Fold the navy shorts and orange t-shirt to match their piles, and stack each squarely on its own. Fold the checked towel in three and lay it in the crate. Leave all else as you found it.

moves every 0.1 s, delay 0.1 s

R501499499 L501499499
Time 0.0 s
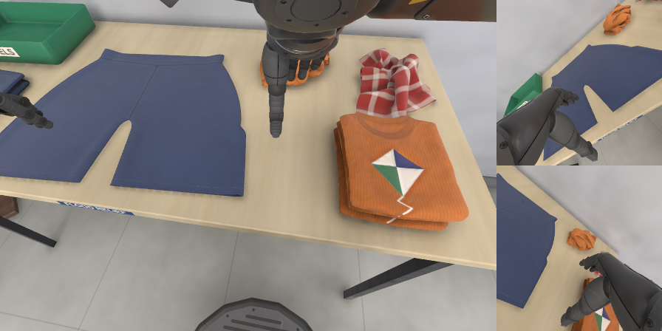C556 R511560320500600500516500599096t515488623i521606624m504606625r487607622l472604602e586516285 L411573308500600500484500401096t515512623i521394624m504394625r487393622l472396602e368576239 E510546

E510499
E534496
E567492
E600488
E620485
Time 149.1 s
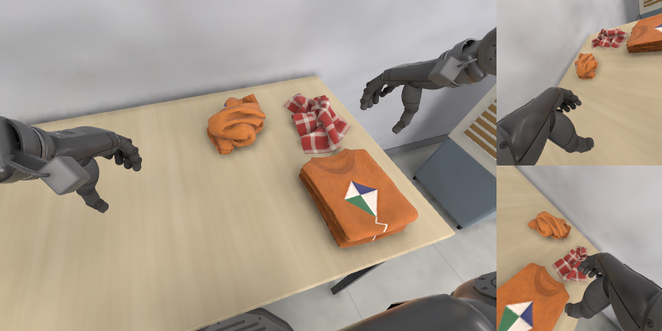C552 R572585352500600500451500587069t515505624i521589625m504589625r487589622l472590609e631530269 L449585307500600500473500404069t515495624i521411625m504411625r487411621l473412610e372538245 E483549

R487499514500496500500l500501500
R485500517500496500500e500554531
R488501518500497500500e496582534
R487501518500497500500e485584538
R483500520500495500500t500501500i500499500m500499500r500499500e475566540
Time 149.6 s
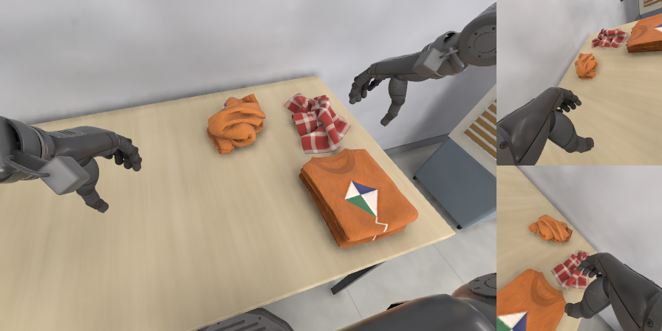C553 R567586359499600500447500585069t515505624i521589625m504589625r487589622l472591609e631552280 L449585307500600500473500404069t515495624i521411625m504411625r487411621l473412610e372538245 E483549

R476500525500494499500
R472501529500493499500l500499500
R470502532501492499500
R471502532501492499500t500501500i500499500m500499500r500499500
R470503532501493500500
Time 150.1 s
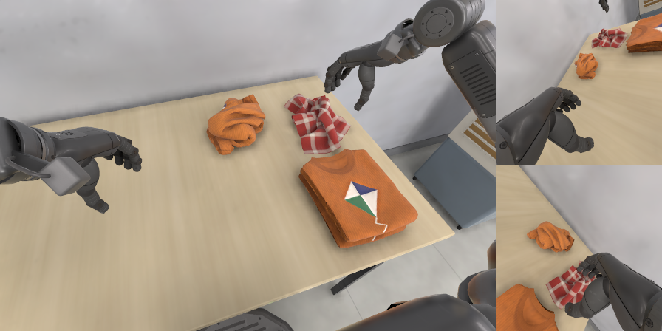C552 R556587373500600499438500578068t515505624i521588625m504588625r487589622l472590609e614576302 L449586307500600500473500404069t515495624i521411625m504411625r487411621l473412610e372538245 E483549

R471503531501495500500t500502500i500499500r500498500l500499501
R471505530i500499500m500499500
R471507530t500502500i500499500
R471509529t500501500i500499500m500499500l500499500
R472510529t500501500i500499500r500499500l500499500
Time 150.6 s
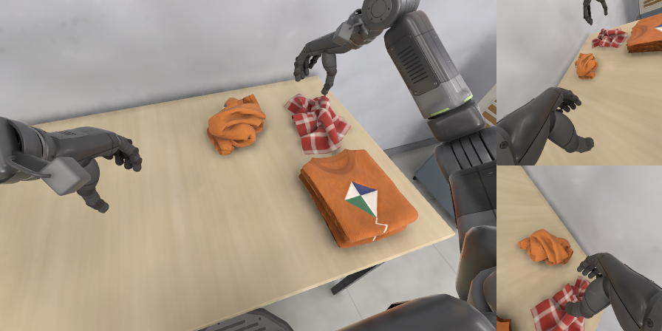C553 R540590389500600499432501573065t515507624i521587625m504587625r487587622l472589609e595578317 L449586307500600500473500404069t515495624i521411625m504411625r487411621l473412610e373538245 E483549

R472511528i500499500m500499500
R473512527t500501500r500499500l500499500
R475512524t500506500i500497500m500498500r500499500
R479510520t500501500i500499500
R485507514i500499500
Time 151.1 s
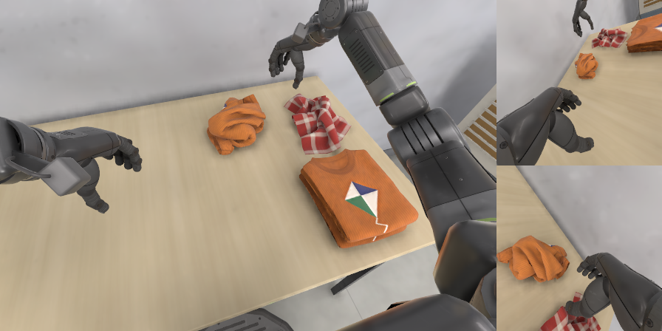C553 R526597404500600499432501573062t515509624i521585625m504586625r487586622l472587609e578577325 L449586307500600500473500404069t515495624i521411625m504411625r487411621l473412610e373538245 E483549

R490504509
R495502504
hold
hold
hold
hold
